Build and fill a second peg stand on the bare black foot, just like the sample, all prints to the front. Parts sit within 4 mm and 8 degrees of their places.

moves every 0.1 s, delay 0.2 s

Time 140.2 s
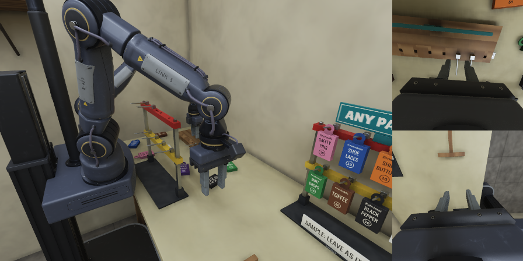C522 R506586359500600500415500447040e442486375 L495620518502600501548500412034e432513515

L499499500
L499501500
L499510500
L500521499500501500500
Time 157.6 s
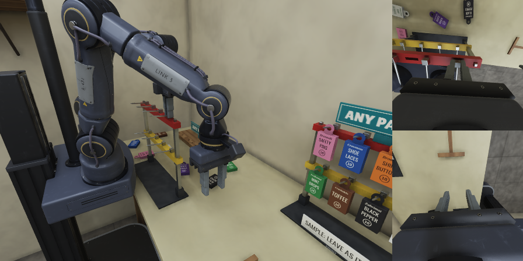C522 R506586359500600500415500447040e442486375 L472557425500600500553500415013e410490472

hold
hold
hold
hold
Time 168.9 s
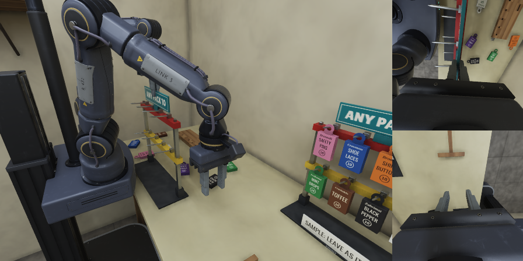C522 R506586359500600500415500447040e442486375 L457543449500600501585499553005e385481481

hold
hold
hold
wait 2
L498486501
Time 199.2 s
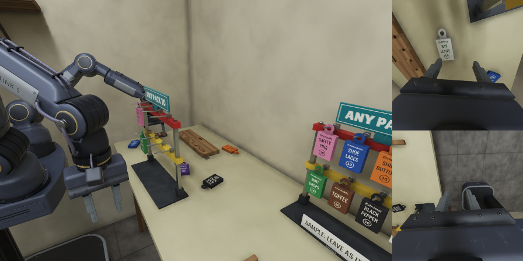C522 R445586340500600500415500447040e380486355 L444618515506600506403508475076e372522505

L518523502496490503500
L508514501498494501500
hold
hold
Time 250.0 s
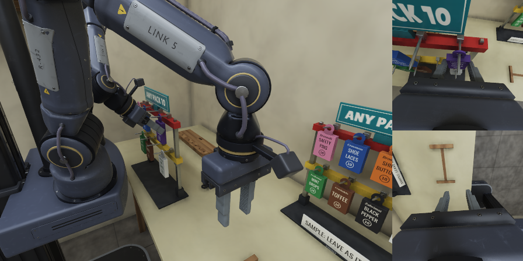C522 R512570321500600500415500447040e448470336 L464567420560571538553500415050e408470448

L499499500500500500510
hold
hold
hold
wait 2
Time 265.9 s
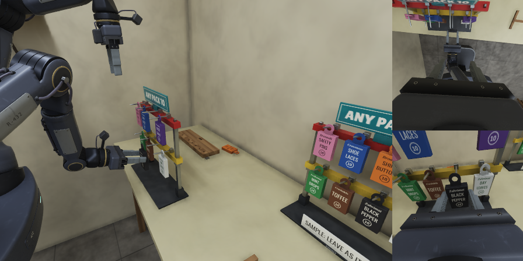C522 R444600430581528551553501415051e411513371 L435518415500600500549500413060e358472418

R512500507
R512500506500499500500
R512500506
R510500506
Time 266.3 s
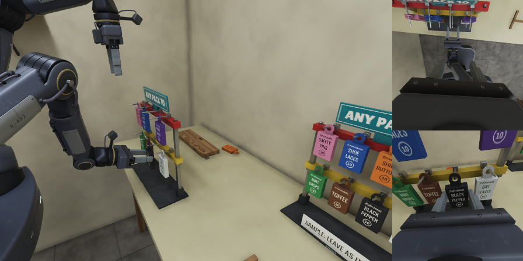C522 R450601434581528551553502415051e413514371 L435518415500600500549500413060e358472418

R507501504
R505502502
R503501501
hold
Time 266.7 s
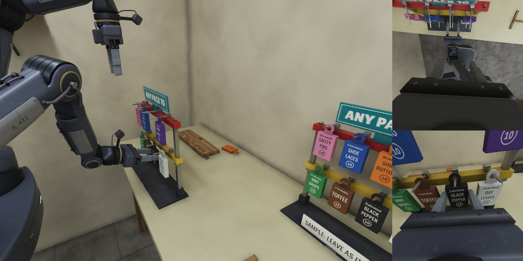C522 R454602436581528552553502415051e415515371 L435518415500600500549500413060e358472418

hold
hold
R499500498
R498499498
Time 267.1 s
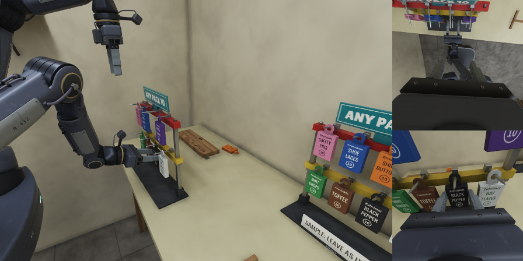C522 R455602437581528552553502415051e415516371 L435518415500600500549500413060e358472418

R498499498
hold
hold
R500499499500500500510
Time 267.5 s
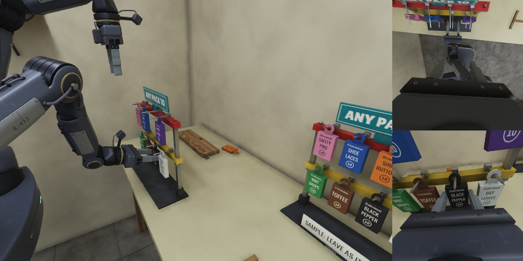C522 R454602436581529552553502415051e415516371 L435518415500600500549500413060e358472418

R500499499500500500509
hold
hold
hold
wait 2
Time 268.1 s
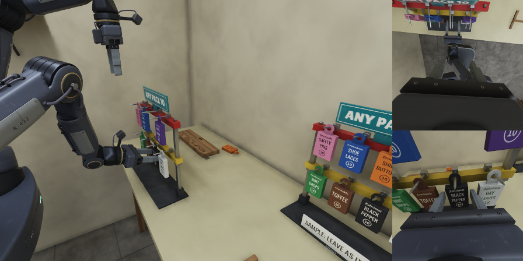C522 R454602436581529552553502415060e415516371 L435518415500600500549500413060e358472418

hold
R489496491
R479493484501501500500
R478493484502503501500e493494499
R482496487504506503500
R486499487507509505500
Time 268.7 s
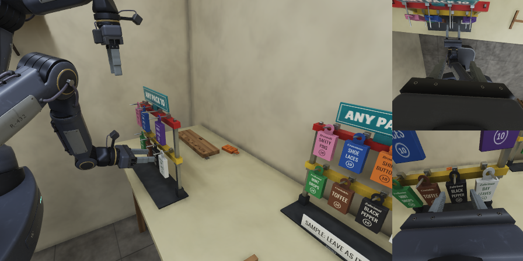C522 R447600431582529550551505414060e412513370 L435518415500600500549500413060e358472418

R488500487509512506500
R490502486510514506500
R491503486510515506500
R492504485510515506500
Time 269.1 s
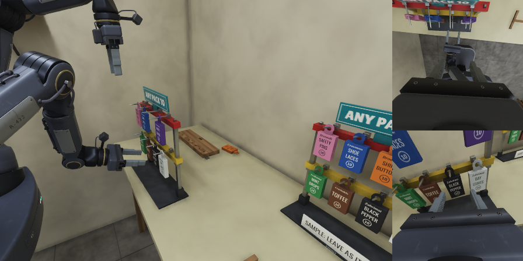C522 R442600427587530540536518408060e410514371 L435518415500600500549500413060e358472418

R493504484510515506500
R493504484509515506500
R494503485509515506500
R495503484509516505500e505506501
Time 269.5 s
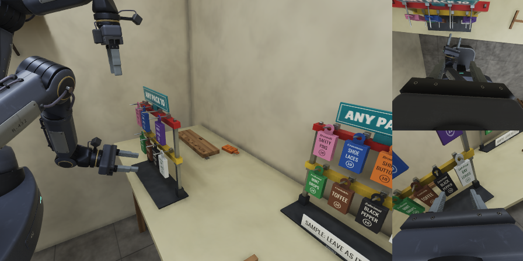C522 R439602420591533524512534407060e409516373 L435518415500600500549500413060e358472418

R495503484509515505500
R495502484509516505500
R495501484508516505500
R495500484508516505500
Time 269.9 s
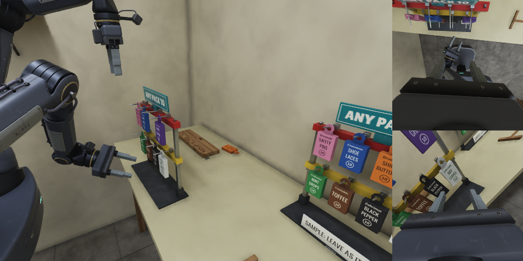C522 R437604414592538507488547413060e411518373 L435518415500600500549500413060e358472418

R495499484509516505500
R495499485508516505500
R495499485508516504500
R495499485508516504500e510501497
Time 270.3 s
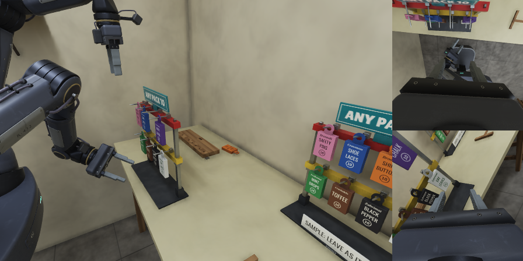C522 R434604407588546488461556427060e413518372 L435518415500600500549500413060e358472418

R495498485508516504500
R496498485508517504500
R495497486508517504500
R495497486508516503500
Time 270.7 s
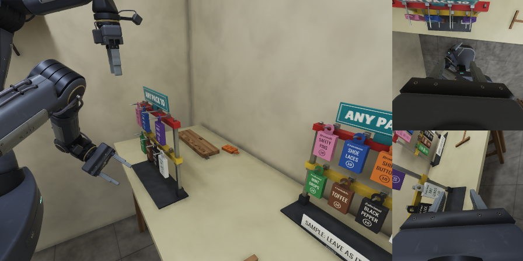C522 R432603401580553473442562447060e417518371 L435518415500600500549500413060e358472418

R495497486508516503500
R494497486508516503500
R495497487508516503500
R495497488508517503500e514498493
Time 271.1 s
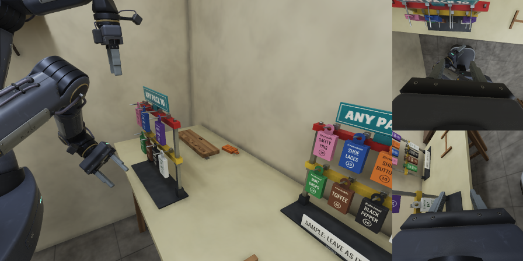C522 R429602395570560462429564470060e420516369 L435518415500600500549500413060e358472418

R494497488508517503500
R495496487508517503500
R495496488508516503500
R494496488508516503500
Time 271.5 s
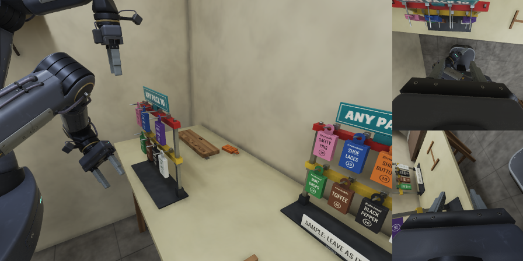C522 R427601391556568454422563498060e426514365 L435518415500600500549500413060e358472418

R494496489508517502500
R495496489508517502500
R495496489508516502500
R494496489508516502500
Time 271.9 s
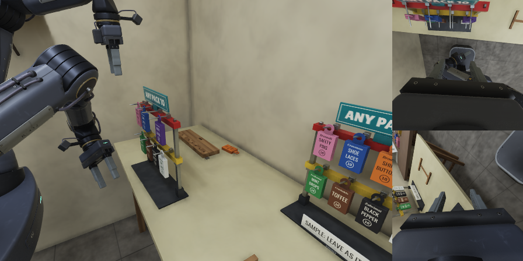C522 R425600387544575451423559522060e430510360 L435518415500600500549500413060e358472418

R494496490508516502500e514494486
R495496491509517502500
R495496491509517502500
R495496490509516501500
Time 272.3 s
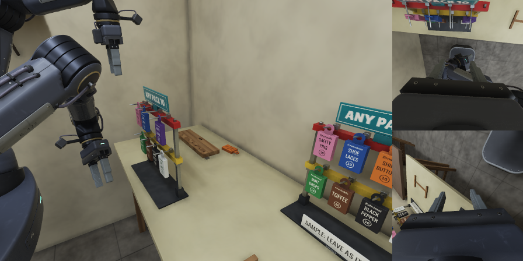C522 R423598383530582452430553547060e436506354 L435518415500600500549500413060e358472418

R495496490509516501500
R494496491509516501500
R494496492509517501500
R495496492509516501500
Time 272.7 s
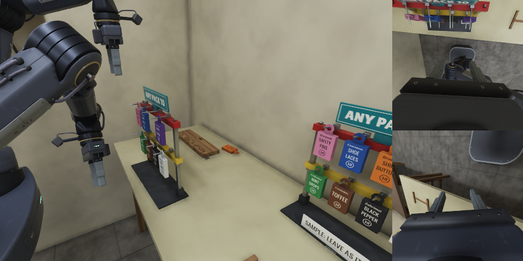C522 R420597379516590459446543572060e439501346 L435518415500600500549500413060e358472418

R495496491510516501500e509489478
R495496491509515501500
R496496492509515501500
R496496492510516500500
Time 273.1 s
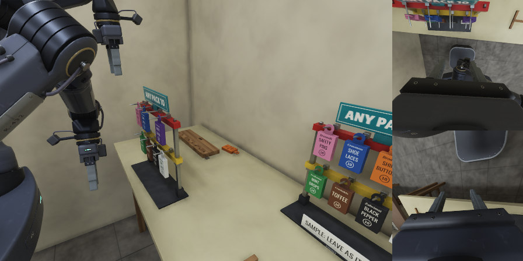C522 R418595376506595469465531589060e442495337 L435518415500600500549500413060e358472418

R495496492510516500500
R495496492510516500500
R496496492511515500500
R496497492511515500500
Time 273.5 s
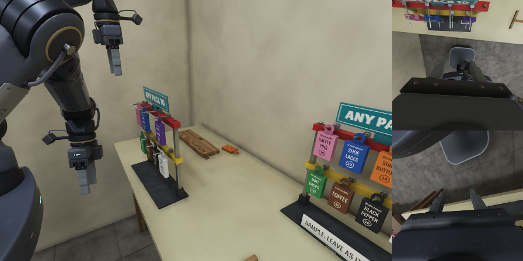C522 R416594373501599484488516598060e441489327 L435518415500600500549500413060e358472418

R496497492510514500500
R496498493508512500500e497491482
R497498495507509500500
R498499497504505500500
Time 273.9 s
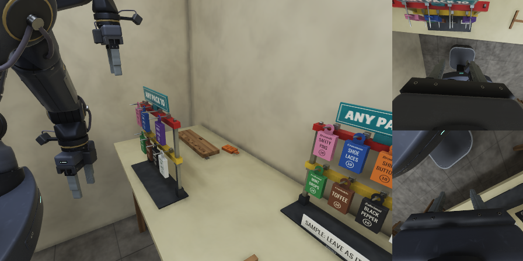C522 R415593370499600498508502600060e439483318 L435518415500600500549500413060e358472418

hold
hold
hold
hold
hold
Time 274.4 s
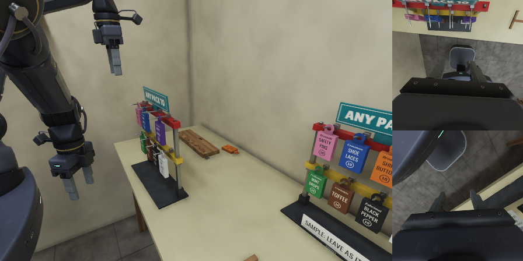C522 R415593369499600500511500599060e438482316 L435518415500600500549500413060e358472418

R499500500
hold
R499499500
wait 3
B504498500
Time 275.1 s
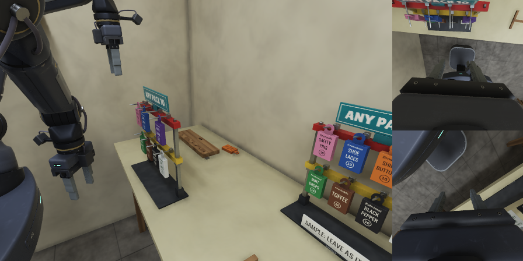C522 R415593370499600500511500599060e438482316 L435518415500600500549500413060e358472418

B510494500
B518490500
B525486500
L502500499 B531483500
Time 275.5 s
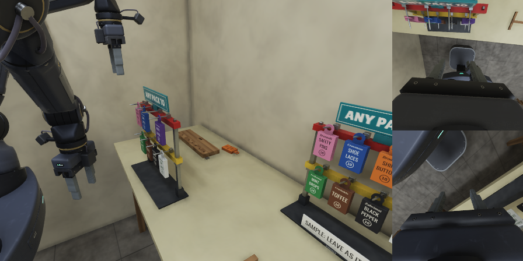C522 R419592370500600500511500599060e443482316 L439518415500600500549500413060e363472418

B538479500
R500500499 B543476499
B549472499
B552471500
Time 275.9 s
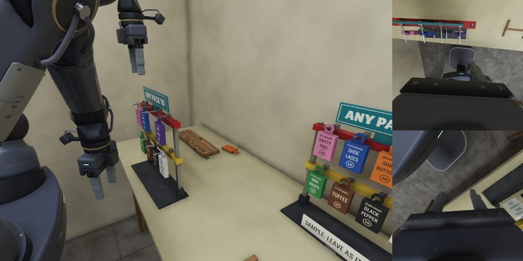C522 R437593370500600500511500599060e462482316 L458518415500600500549500413060e382472418

B557468500
B558467499
B560466499
B562465500
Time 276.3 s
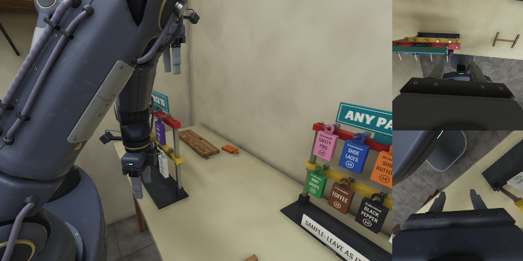C522 R465593369499600500511500599060e489482315 L486518415500600500548500413060e409472417

B562466500
B561466499
B559467499
B555469500
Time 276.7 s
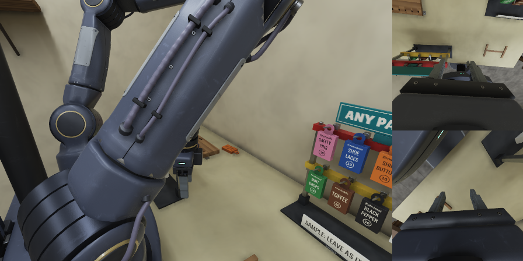C522 R500593369499600500511500599060e520482315 L521518414500600500548500412060e440472417

B552471500
B548473500
B543476500
B538479499
